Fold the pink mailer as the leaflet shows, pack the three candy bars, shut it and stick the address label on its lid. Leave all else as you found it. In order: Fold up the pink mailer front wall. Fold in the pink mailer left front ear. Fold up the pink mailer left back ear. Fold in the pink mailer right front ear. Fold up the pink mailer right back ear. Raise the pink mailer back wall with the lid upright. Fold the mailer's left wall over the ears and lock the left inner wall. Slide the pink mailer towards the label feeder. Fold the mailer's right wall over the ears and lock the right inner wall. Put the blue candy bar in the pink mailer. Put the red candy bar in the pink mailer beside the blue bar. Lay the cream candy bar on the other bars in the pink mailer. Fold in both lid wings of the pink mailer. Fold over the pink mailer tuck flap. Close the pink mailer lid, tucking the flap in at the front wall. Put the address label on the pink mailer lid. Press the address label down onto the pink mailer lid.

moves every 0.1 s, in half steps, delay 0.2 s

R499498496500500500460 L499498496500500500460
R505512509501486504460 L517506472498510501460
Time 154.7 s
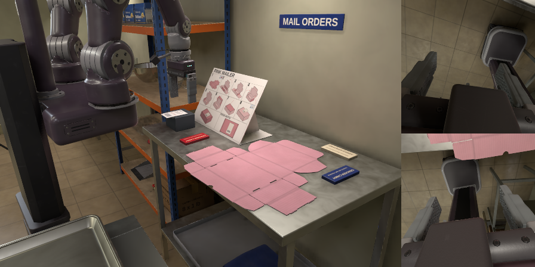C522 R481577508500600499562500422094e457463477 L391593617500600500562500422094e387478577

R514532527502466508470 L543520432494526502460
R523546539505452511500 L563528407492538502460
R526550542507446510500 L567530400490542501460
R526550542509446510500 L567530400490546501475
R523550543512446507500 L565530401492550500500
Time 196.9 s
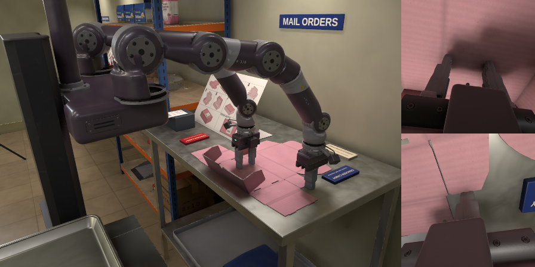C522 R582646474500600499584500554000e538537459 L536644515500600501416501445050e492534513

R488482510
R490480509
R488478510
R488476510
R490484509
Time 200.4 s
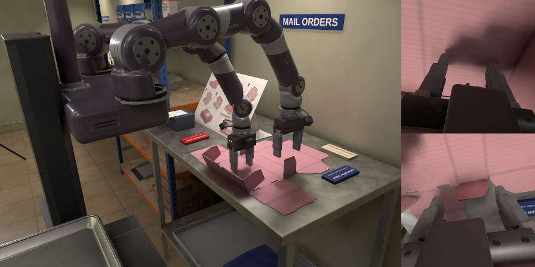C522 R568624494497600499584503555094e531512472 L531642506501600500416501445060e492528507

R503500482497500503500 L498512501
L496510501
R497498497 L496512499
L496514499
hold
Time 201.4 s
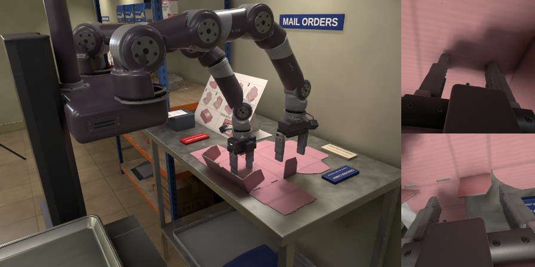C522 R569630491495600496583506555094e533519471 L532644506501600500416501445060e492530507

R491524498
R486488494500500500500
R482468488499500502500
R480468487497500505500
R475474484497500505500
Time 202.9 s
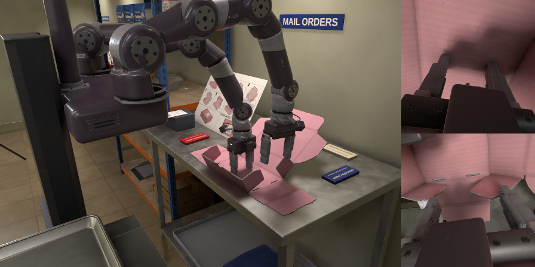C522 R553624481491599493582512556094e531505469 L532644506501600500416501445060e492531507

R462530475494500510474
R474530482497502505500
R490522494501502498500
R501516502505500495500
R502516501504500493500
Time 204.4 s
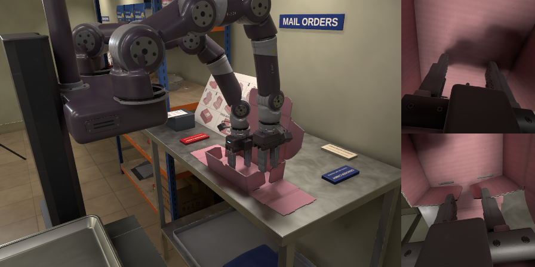C522 R548629478500600499583500556041e530505468 L529637507501600500416501445060e492522508

L474434532501484502460
L473466537499470502460
L473486543499462502480
L469494546501462502500
L467498547501462502500
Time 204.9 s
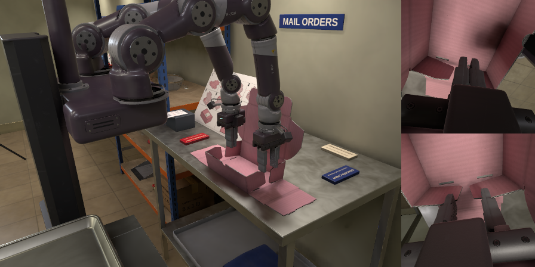C522 R548629478500600499583500556041e530505469 L522622516501600499428500430000e489504514

L469498546500460500500
L469500546500460500500
L470500548501462502500
L470500548501462502500
L469500546500460500500
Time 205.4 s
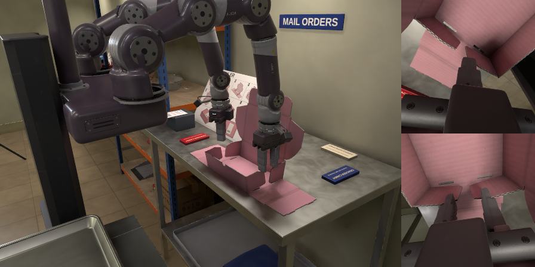C522 R548629478500600499583500556041e530505468 L513622528501600500457500410000e486501524

L469502546500460500500
L471504545501462502500
L473510545501462502500
L475518544501462502500
L478526541500462500500
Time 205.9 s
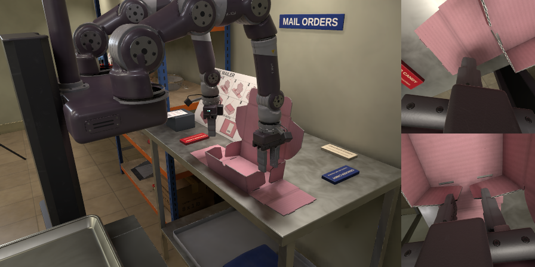C522 R548629478500600499583500556041e530505468 L504623540501600499492500400000e484500534

L480530541502462499500
L480532541502462501500
L481532543501462502500
L482534540500462500500
L482534540500462500500
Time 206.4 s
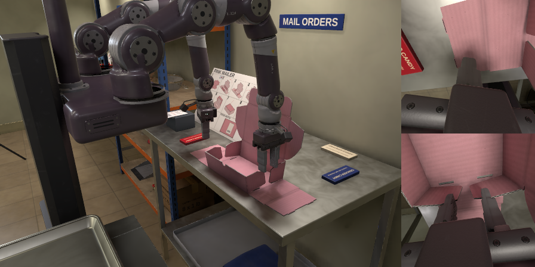C522 R548629478500600499583500556041e530505468 L498631551500600500528500404000e482507543

L480532541500464500500
L482530538502466499500
L490520524502478499500
hold
hold
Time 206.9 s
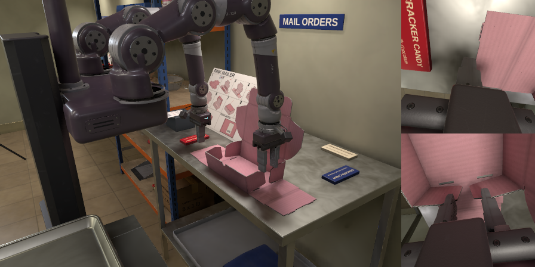C522 R548629478500600499583500555041e530505468 L494639561501600500555500417000e479514552

L502498499
hold
hold
L504502501
L506502500
hold
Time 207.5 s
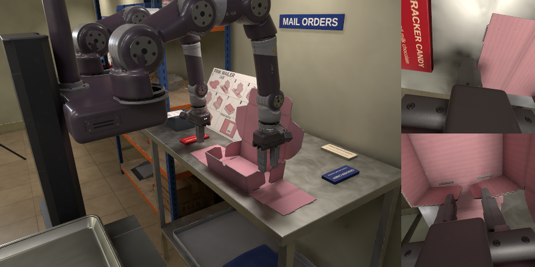C522 R548629478500600499583500555041e530505468 L494639561501600500555500417000e479514552

hold
R500522500501500502493 L506520498
R500524500501500502486 L508538498500502500500
R500520500 L507536496
R500516500 L503522495
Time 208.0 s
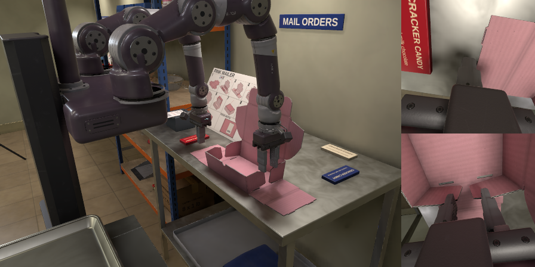C522 R548630478500600500583500555025e531506469 L495642561500600500555500417000e479519551

L501510498
L501504498
L507504488
L513504480
L511504480
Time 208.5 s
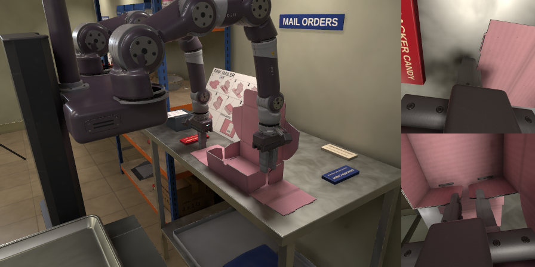C522 R548631478500600500583500555025e531507469 L496645561501600500555500416000e480521551

L507502488
R499518496 L506496490
L506490490
L506482492
L506480492
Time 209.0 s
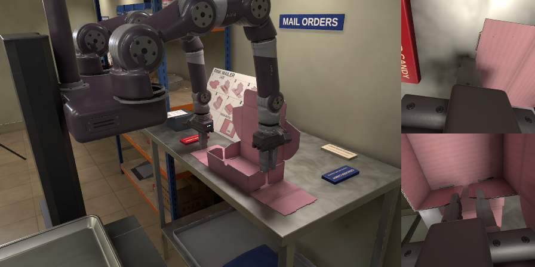C522 R548631479500600500583500555025e531507469 L497645559500600501555500416000e481520549

L506478492
L507474490
L512466484
L516462477
L519460472
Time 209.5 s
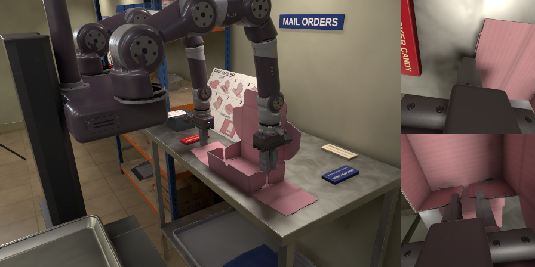C522 R548631479500600500583500555025e531507469 L497640558500600500555500416000e481514547

L519460470
L520462469
L520462469
L520462469
L518468474501500498500
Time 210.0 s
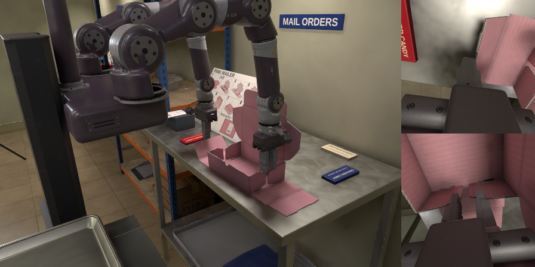C522 R548631479500600500583500555025e531507469 L501629551500600500555500416000e482505541

L497486505506500486500
L474506541511500472500
L464522556516498467500
R495516497499500502500 L465534553517498466500
L471548544520502467500
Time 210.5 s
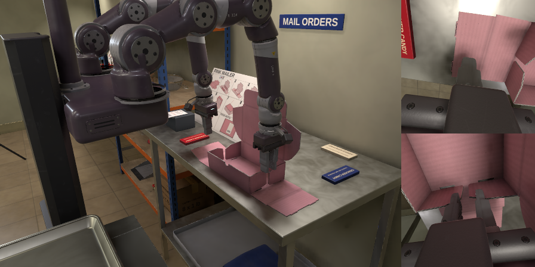C522 R548631478500600500583500556025e531507468 L500626553513599506555498416000e479502545

L481554528518504468500
L489538513511502480500
hold
hold
L499498498502500499500
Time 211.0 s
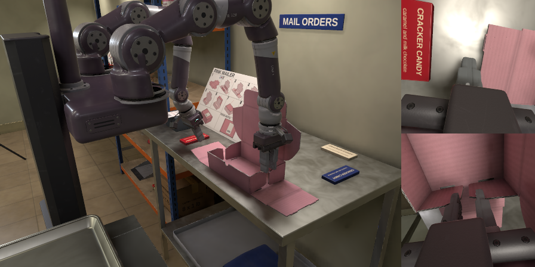C522 R548631478500600500583500555025e531507468 L495637562536591518553495415000e476515553

L499500498
hold
hold
hold
L499498498
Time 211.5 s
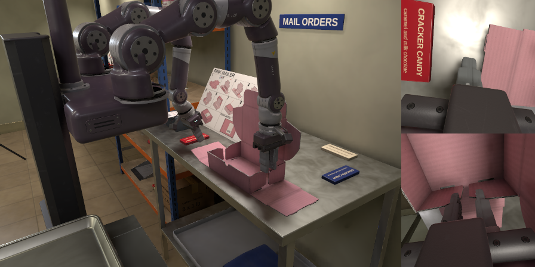C522 R548631478500600500583500555025e531507469 L495637562537591519553496415000e476515552

hold
L499498498
hold
Le507500509
hold
L501506496
L504518491
L504528486500498500500
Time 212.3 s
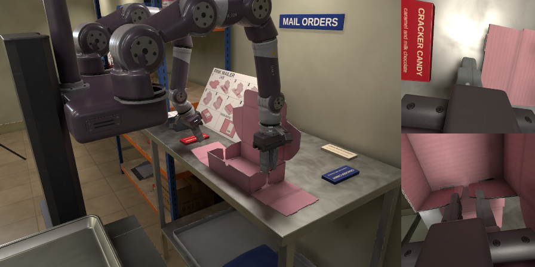C522 R548631478500600500583500555025e531507469 L495637561537591518553496415000e477516552

L504530486
L511508480
L519472470499500498500
L524446460
L529440456
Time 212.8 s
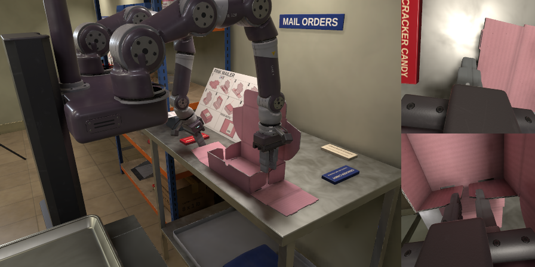C522 R548631478500600499583500555025e531507469 L497640557537591519554496416000e480518548

L533442453495500497500
L533440453488500493500
L532444451480500487500
L532454451472502481500
L531468454469502478500
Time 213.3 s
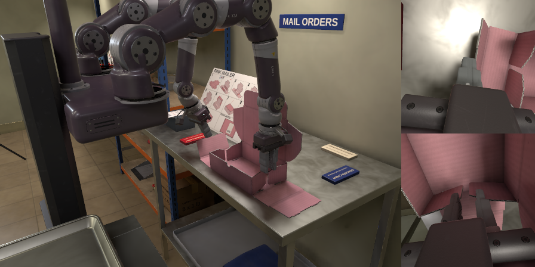C522 R548631479500600500583500555025e531507469 L505624545541590512554487417000e481503538

L527484461467500478500
L522500467467500478520
R496514495 L519512472467500478500
L516522475467502478540
L515530479467502478530
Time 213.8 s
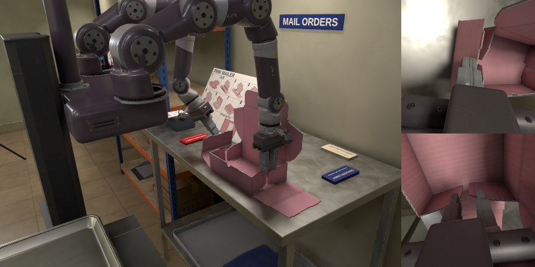C522 R548631479500600500583500555025e531507469 L511621536558581487548454425020e479506544

L513528480471500479538
L512520478476500482500
L514510475484500488496
L517500472494498493500
L522494469501496498482
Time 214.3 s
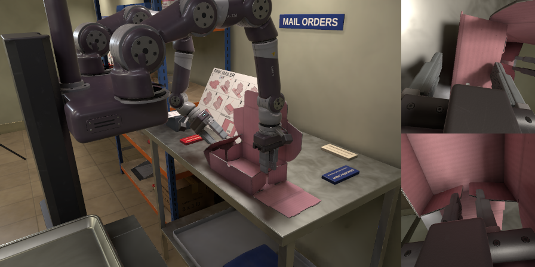C522 R548631479500600500583500555025e531507469 L515627531570565469538430439074e478521551

L524496466504496499500
L521502471511498503490
L513508486522498511500
L507512496532496516500
L505514496534496517500
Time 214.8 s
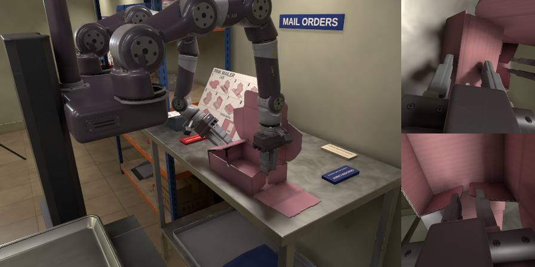C522 R548631479500600500583500556025e531507469 L520627524570568476541436435046e484519540

L504514499535498519496
L502516501536498519500
L503516503536496517495
L503522503536496517500
L502530506536496517495
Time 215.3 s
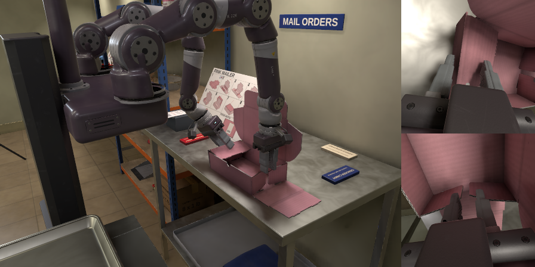C522 R548631478500600500583500556025e531507469 L521630524559581502550465421038e488515523

L504536507538496516500
L505534509535496513495
L504530505529496508500
R497508497 L498522507520498505488
R497500497 L493510510
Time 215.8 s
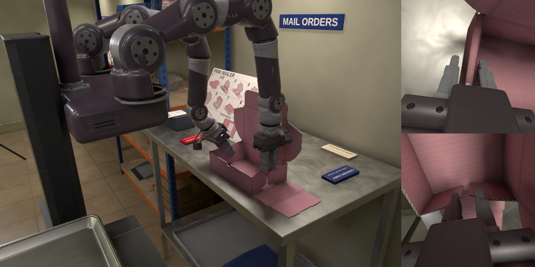C522 R548631478500600500583500555025e531507469 L523638525549582528555495417029e490522509

R495492497 L487504514502498501491
R496486499 L489504511501498502482
R496478501
R496472501
R496480499
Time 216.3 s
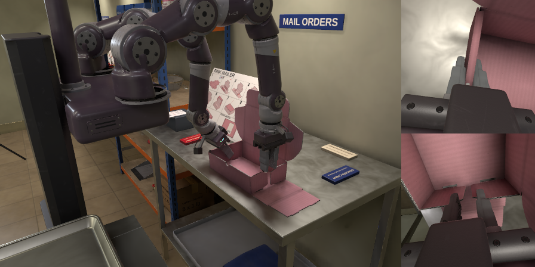C522 R548628478499600499583501556027e530504468 L522639527548582531556499417013e490523508

R498490501
L494504502500500500500
hold
hold
hold
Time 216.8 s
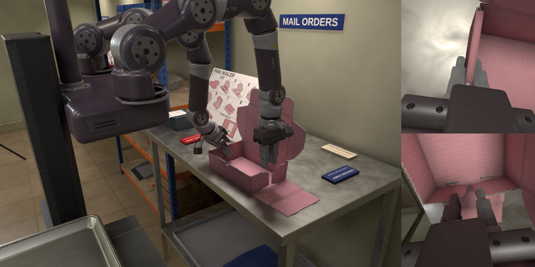C522 R548625478499600499583501556027e529501468 L522639527548582532556499417013e490523508

R498498501
hold
R498498501
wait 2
L496506501500500500509
L498508501
L498508499
L499510498
L499514496
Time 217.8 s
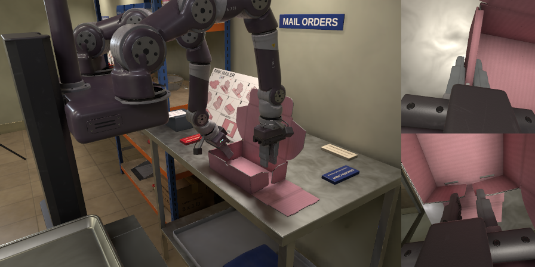C522 R548625478499600499583501556027e529501468 L522639527549581532556500417014e490523508

L499518496
L499522498
L499522498
L500520500
R500500500
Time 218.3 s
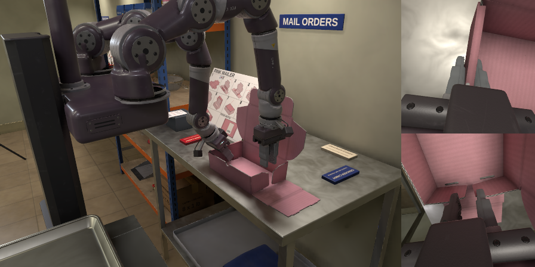C522 R548625478499600499583501556027e530502468 L522641526548582532556500417014e490525507

hold
hold
hold
hold
hold
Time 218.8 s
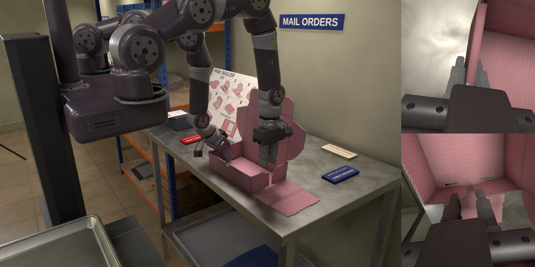C522 R548625478499600499583501556027e530502468 L522642526547583531556499417014e490526508

R506494490500514500473 L501516502506500498500
R511490478500530500500 L499516504510500499500
R511492472500536500500 L500516506513500496500
R513496471500538500500 L500516508517500495500
R513496471500540500500 L500516508
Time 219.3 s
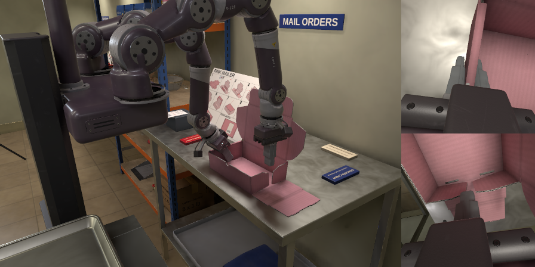C522 R549624475499600499590501543000e531500465 L522642526546583532555502417014e490526507

R513496473500540500500 L500516508513498494512
R513496473500538500500 L501514512519500495500
R513498473500538500500 L500510515525500493500
R513498473498540501500 L499512513521500492500
R511500474498540501500
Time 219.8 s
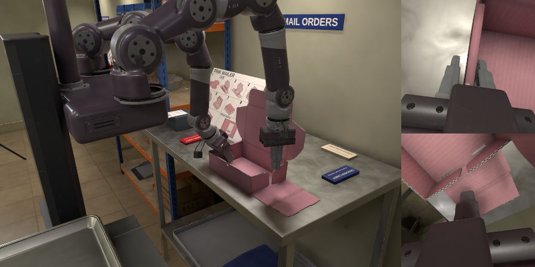C522 R553623467499600500600501509000e533500459 L522642527546580538554509416026e490527505

R512500476500538500500 L500516508509498493500
R514502475499538498500 L500516506509498493500
R517508472499538498500 L500516506
R520514469500538500500 L500516506506498492503
R526522466500538500500 L501514502498498492500
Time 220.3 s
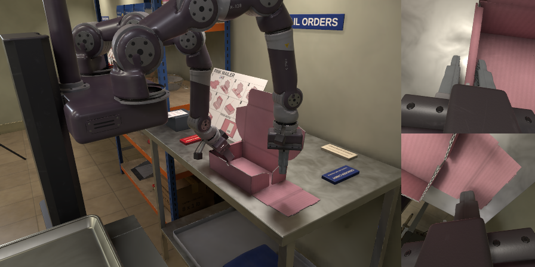C522 R556624460500600500596500473000e535501453 L522641527546579542554513417026e490527503

R528528465498538501500 L500512500490498493500
R530530465500538500500 L501508498485498492500
R528530467500538500500 L501502496483498492479
R526530468499538498500 L500500500490498493500
R526530466499538498500 L499502502
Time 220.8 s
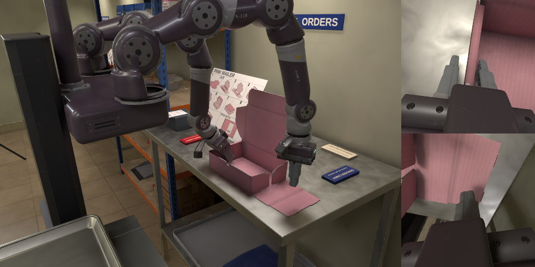C522 R564631451498600500581501441000e540510445 L522642526546582534555503417029e490525507

R528532465499538498500
R526530468499534498500
R513518480499522498500
R502504493
hold
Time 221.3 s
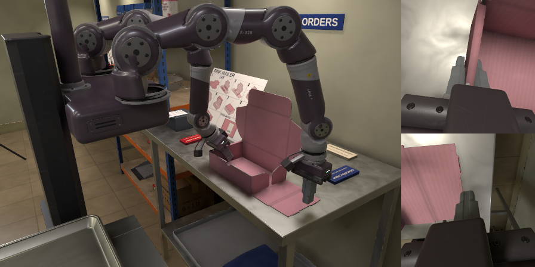C522 R571640442499600500557501418000e542519439 L522642526547583531556500417013e490525508

hold
L499494502501500498510
L499488502501500498504
hold
L498494501
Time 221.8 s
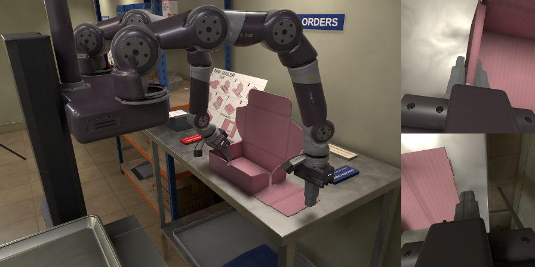C522 R572640442500600500556500417000e542519439 L522641526547582531555499417023e490524508

hold
hold
L498498501500500500490
hold
R493498504 L497498503
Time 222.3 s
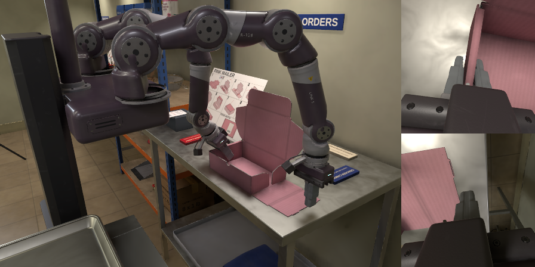C522 R572640442500600500556500417000e542519439 L522640526548582531556499417013e490524508

R471498523500502500500 L485500515
R449498541500504500500 L475500530500502500500
R438498553500506500500 L469500538500504500500
R435498556498506501500 L470498540500504500500
R436498553500506500500 L470498540500502500500
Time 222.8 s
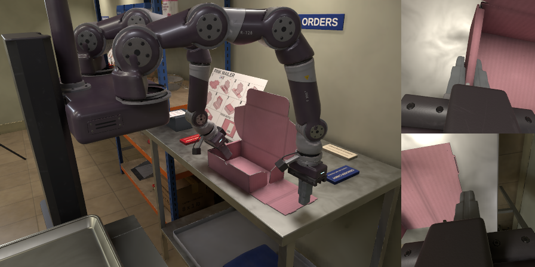C522 R565640447499600500554500416000e540516445 L519640530549582531554499416013e489524513

R441498548 L471500537500502500500
R463498529501502502500 L472500535502504499500
R484498511501502502500 L470498535
L471498537500502500500
L475500536500502500500
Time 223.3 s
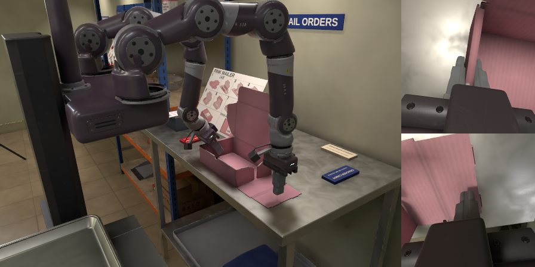C522 R552640459499600499551500414000e537514454 L512640540550582529551499414013e488524525

L484504523
R498498501 L490506509
L494508502
hold
hold
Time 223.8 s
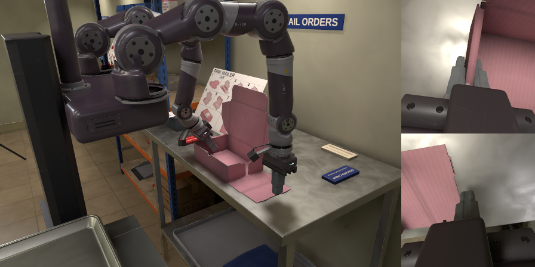C522 R552640458499600500550500414000e538514454 L508640546550582529550499414013e486525532

hold
hold
R502518506
R505536511
R503534510
R498518507499500498500
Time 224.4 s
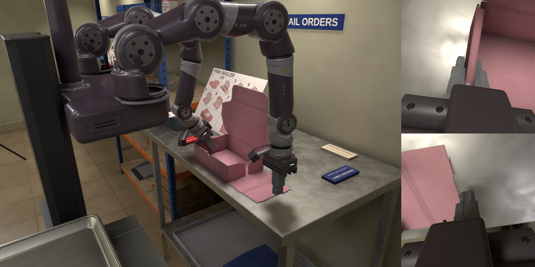C522 R552643459499600500550500414000e538518455 L508640546550582529551499414013e486525532

R497506503
R495502504
R491502513
R485502521
R487502520
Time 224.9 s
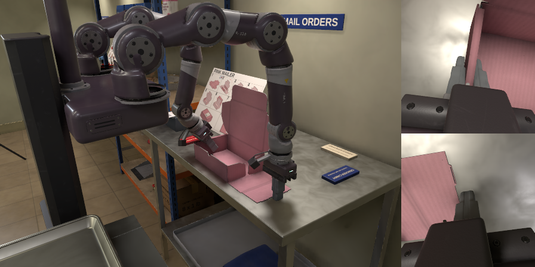C522 R553646460499600499550500414000e538521456 L508640546550582529551500414013e486525532

L498508499499502498500
R492496508
R492488508
R490482509
R490480509
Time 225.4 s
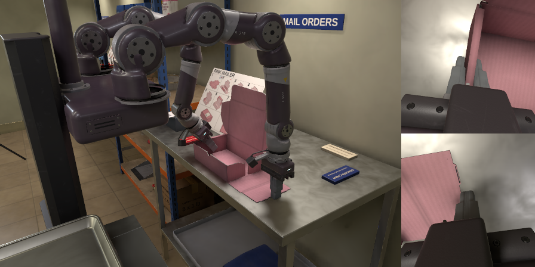C522 R552646462500600499551499414000e537520458 L507640547550582529551500414013e486525532

R489478511
R489474511
R486468516
R484464523
R479462529
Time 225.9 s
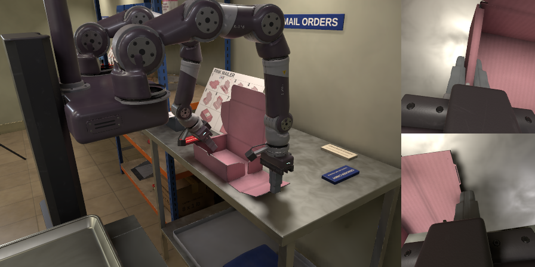C522 R551640463500600499550499414000e536513459 L507640547550582529551500414013e486525532

R478462531
R478464531
R479464529
R481464530
R484468525502500499500
